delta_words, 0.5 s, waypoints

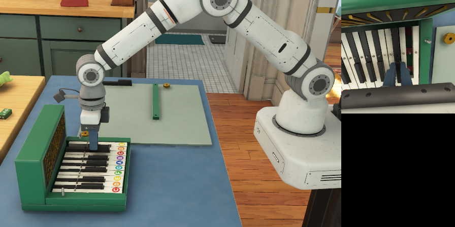R -187 626 974, 0 100 0, -4 0 100, 10. Camera 1571, 2 47 88, 100 -5 0

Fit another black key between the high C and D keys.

R right 1 down 9 tipaway 0 close 10
